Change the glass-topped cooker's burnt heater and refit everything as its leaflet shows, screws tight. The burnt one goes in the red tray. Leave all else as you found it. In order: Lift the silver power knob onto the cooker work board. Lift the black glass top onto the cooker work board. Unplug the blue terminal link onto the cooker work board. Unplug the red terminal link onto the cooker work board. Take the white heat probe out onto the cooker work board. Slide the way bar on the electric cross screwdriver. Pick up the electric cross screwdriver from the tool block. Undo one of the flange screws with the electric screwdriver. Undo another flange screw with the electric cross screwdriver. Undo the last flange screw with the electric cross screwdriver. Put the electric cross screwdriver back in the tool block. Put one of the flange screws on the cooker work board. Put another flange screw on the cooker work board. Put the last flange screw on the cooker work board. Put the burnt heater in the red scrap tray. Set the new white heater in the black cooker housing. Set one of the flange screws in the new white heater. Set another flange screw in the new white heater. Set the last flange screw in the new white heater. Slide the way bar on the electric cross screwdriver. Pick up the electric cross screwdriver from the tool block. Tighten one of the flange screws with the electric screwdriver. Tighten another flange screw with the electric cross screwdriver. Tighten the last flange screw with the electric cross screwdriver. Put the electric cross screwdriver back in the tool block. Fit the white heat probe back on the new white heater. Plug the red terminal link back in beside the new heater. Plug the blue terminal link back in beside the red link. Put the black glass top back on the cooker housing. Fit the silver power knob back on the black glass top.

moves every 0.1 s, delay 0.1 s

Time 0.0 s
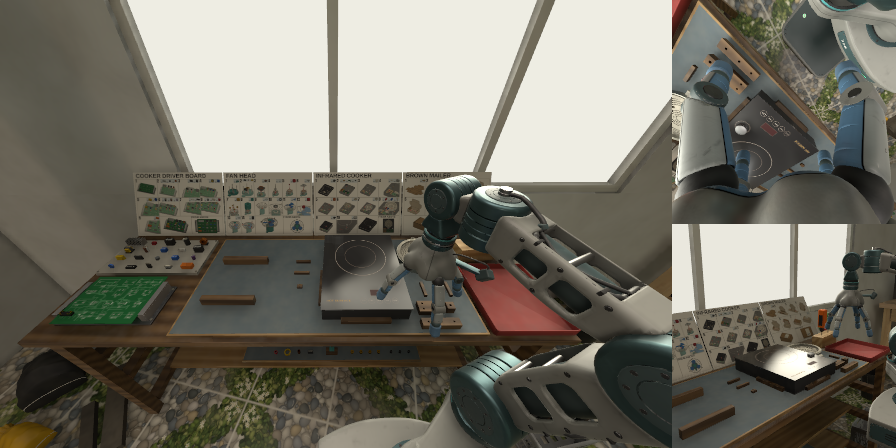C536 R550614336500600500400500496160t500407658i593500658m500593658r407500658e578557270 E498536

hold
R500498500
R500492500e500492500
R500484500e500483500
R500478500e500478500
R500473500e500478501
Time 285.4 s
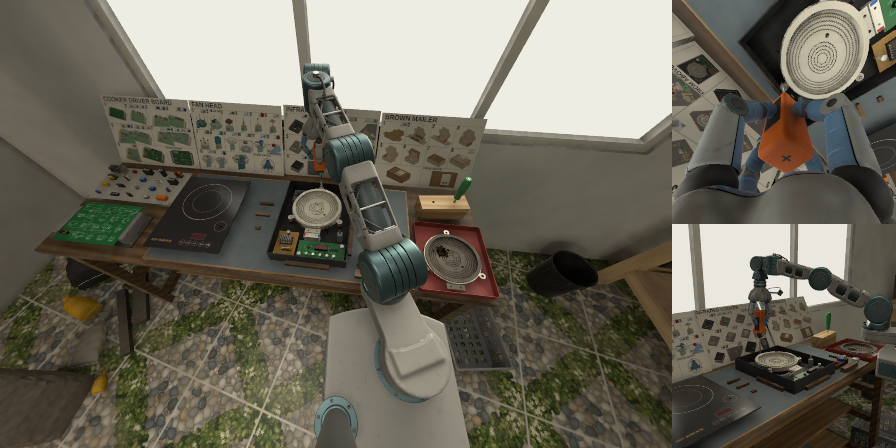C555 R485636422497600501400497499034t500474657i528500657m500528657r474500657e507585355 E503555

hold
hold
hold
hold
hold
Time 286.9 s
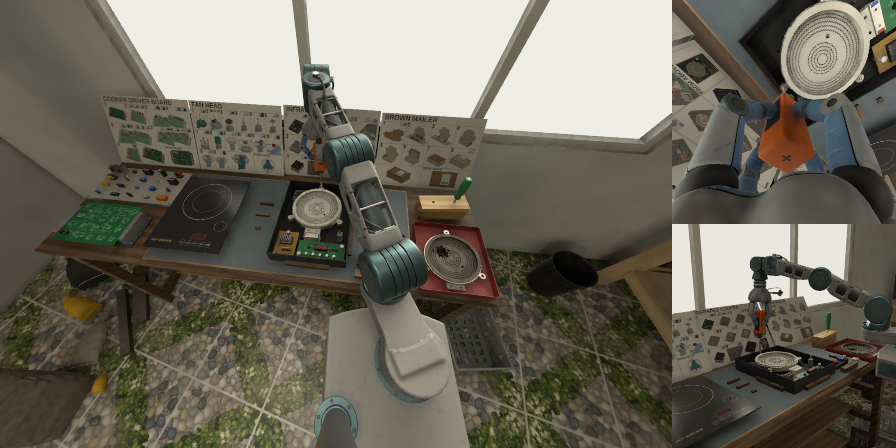C555 R485636422498600501400498498035t500474657i528500657m500528657r474500657e507585355 E503555

Ri457499470m501456469r543499470
Ri457499470m501456469r543499470
Ri457499470m501456469r543499470
Ri457499470m501456469r543499470
Ri457499470m501456468r543499469
Ri457498470m501456468r543498469
Ri457498470m501456468r543498469
Ri457498470m501456469r543498470
R500506501i457498470m501456469r543498470
R500505501499501500500i457498470m501456468r543498469
R500504501499500500500i457498470m501456468r543498469
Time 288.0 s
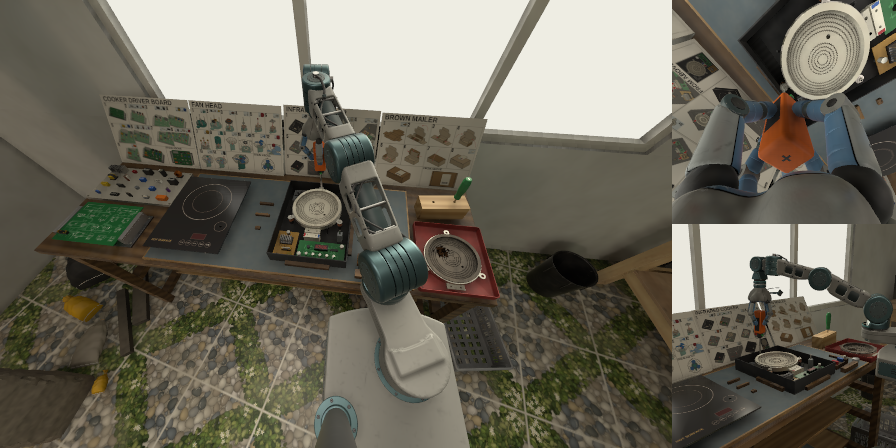C555 R485636422498600501400498497035t500474657i528500657m500528657r474500657e507585355 E503555

R500501501500499500500i457498470m501456468r543498469
R500499501500498500500i457498470m501456468r543498469
R500496500500498500500i457498470m501456469r543498470
R500494500i457498470m501456469r543498470
R500493500i457498470m501456469r543498470
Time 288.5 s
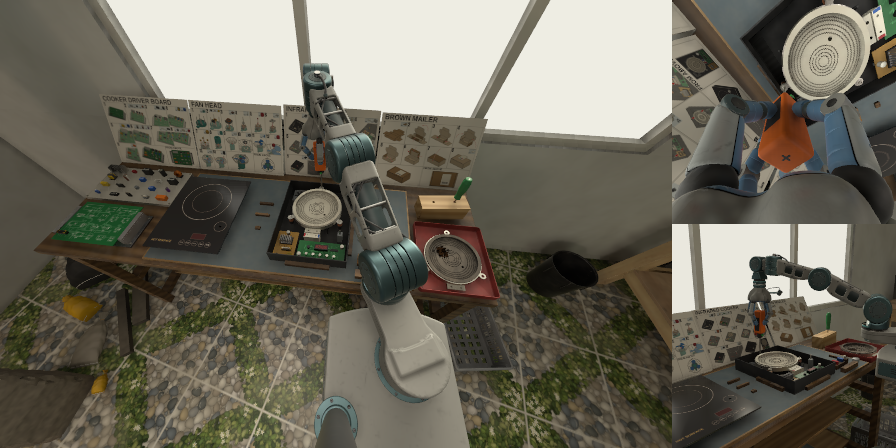C555 R485636421498600500400498492035t500474657i528500657m500528657r474500657e507585354 E503555

Ri457498470m501456469r543498470
Ri457498470m501456468r543498469
Ri457498470m501456468r543498469
Ri457498470m501456468r543498469
Ri457498470m501456469r543498470
Ri457498470m501456468r543498469
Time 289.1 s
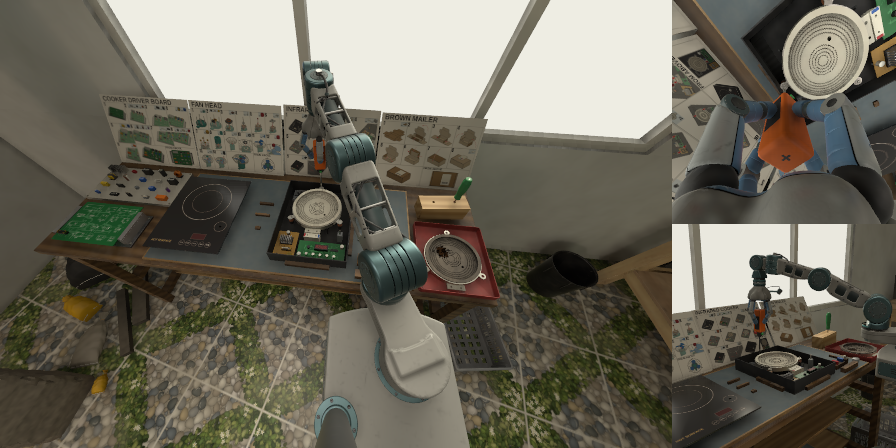C555 R485634422498600500400498493035t500474657i528500657m500528657r474500657e508585355 E503555

R500500499i457498470m501456468r543498469
Ri457498469m501456468r543498469
Ri457498469m501456468r543498469
Ri457498469m501456468r543498469
Ri457498469m501456468r543498469
Ri457498469m501456468r543498469
R499496498i457498469m501456468r543498469
R496490493i457498469m501456468r543498469
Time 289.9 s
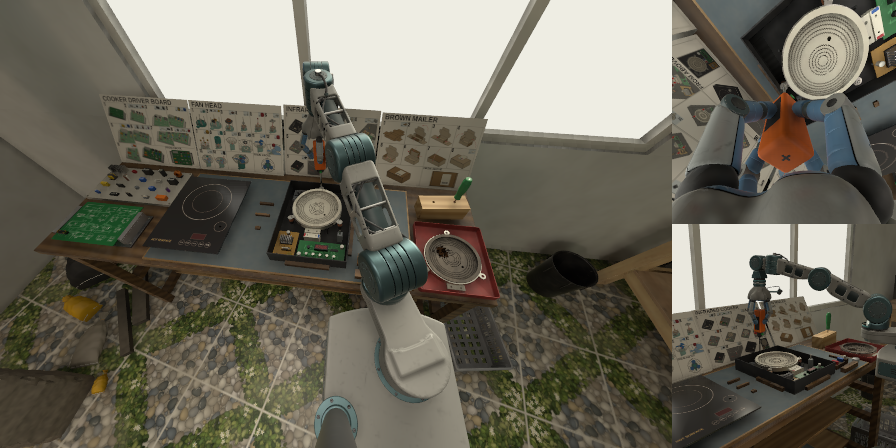C555 R485635421498600500400498493035t500474657i528500657m500528657r474500657e507585354 E503555

R489486485499500500500i457498469m501456468r543498469
R479488473i457498469m501456468r543498469
R473492463i457498469m501456468r543498469
R470496457i457498469m501456468r543498469
R470499456i457498469m501456468r543498469
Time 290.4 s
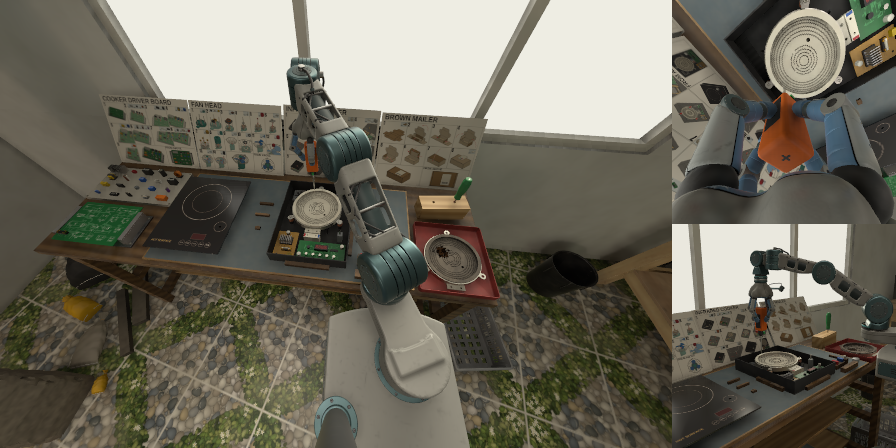C555 R477630411497600500400497493035t500474657i528500657m500528657r474500657e503577347 E503555

R469500456i457498469m501456468r543498469
R469500456i457498469m501456468r543498469
R471500458i457498469m501456468r543498469e482498480
R476502465i457498469m501456468r543498469e487501484
R482507476i457498469m501456468r543498469e495506490
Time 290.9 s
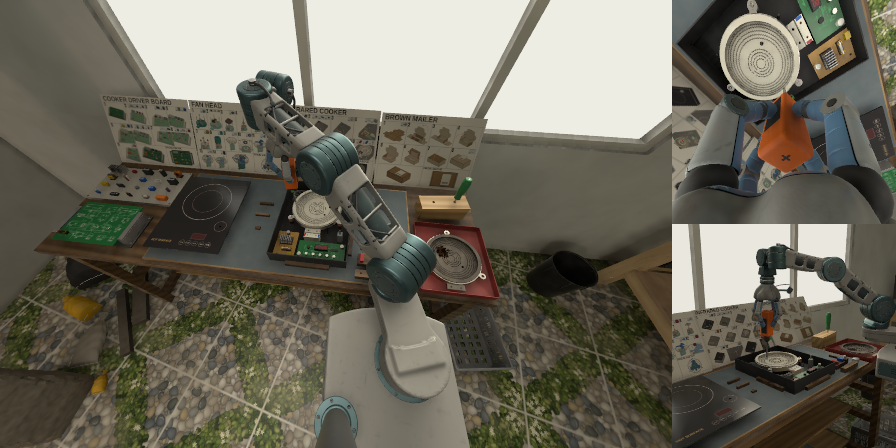C555 R460629389497600500400497493035t500474657i528500657m500528657r474500657e494575336 E503555

R492509487i457498469m501456468r543498469e500508496
R498506495i457498469m501456468r543498469
Ri457498469m501456468r543498469
Ri457498469m501456468r543498469
Ri457498469m501456468r543498469
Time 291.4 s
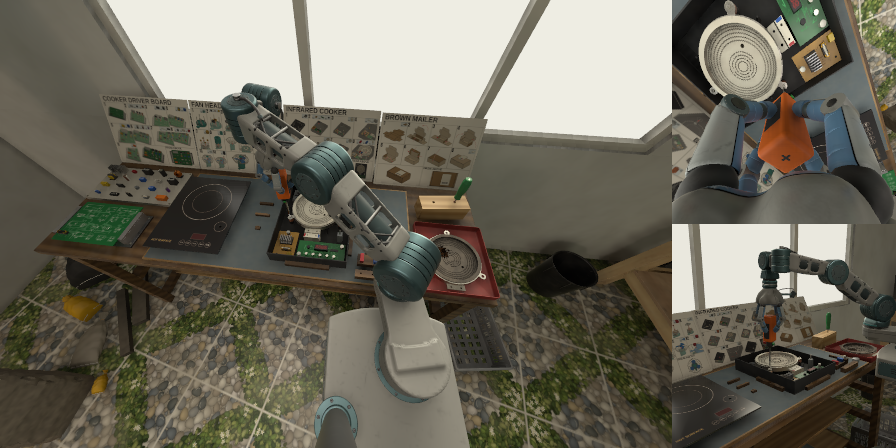C555 R455633382498600500400498493035t500474657i528500657m500528657r474500657e493577334 E503555

Ri456498469m501456468r543497469
R500501500i456497469m501456468r543497469
R500503500500500499500i456497469m501456468r543497469
Rt500527486i456497469m501456468r543497469
R500500500i456497469m501456468r543497469
R501499500501500500500i456497469m501456468r543497469
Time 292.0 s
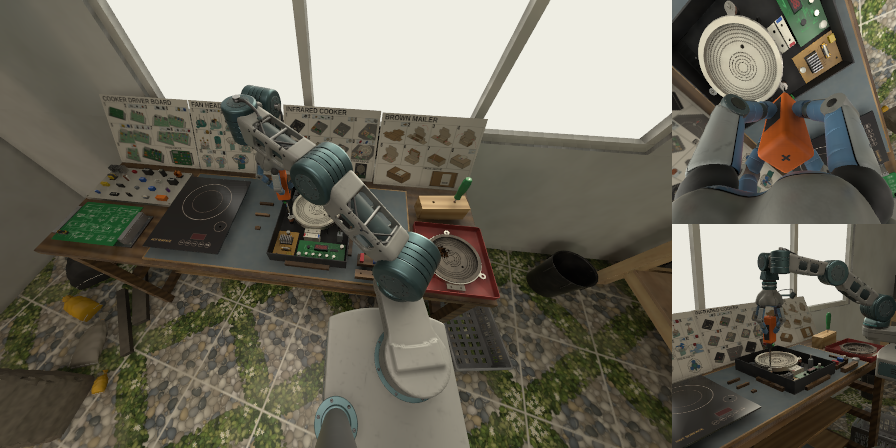C555 R455634382499600499400499493035t500474657i528500657m500528657r474500657e493578334 E503555

Ri456497469m501456468r543497469
Ri456497469m501456468r543497469
R500500500i456497469m501456468r543497469
R500504500i456497469m501456468r543497469e502505501
R500508499i456497469m501456468r543497469e504509501
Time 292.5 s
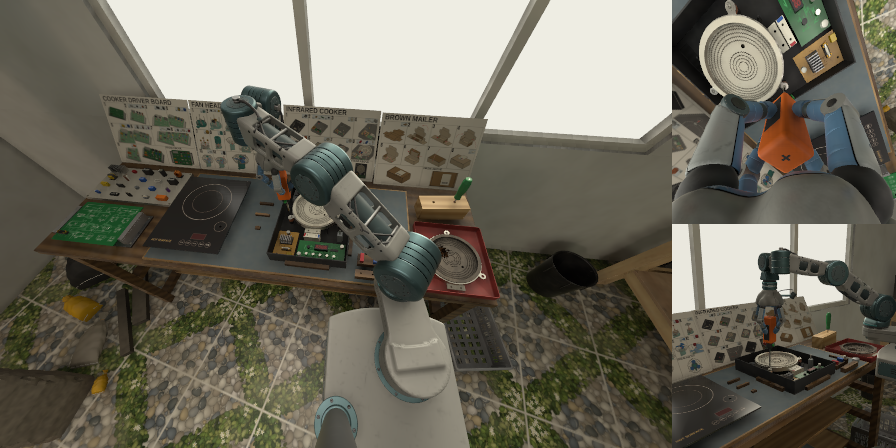C555 R455634382499600500400499493035t500474657i528500657m500528657r474500657e493578334 E503555

R501508499i456497469m501456468r543497469e504509501
R500509500i456497469m501456468r543497469e503508501
R499509501499500499500i456497469m501456468r543497469e502507501
Rt500530482i458500471m500458471r543500470
hold
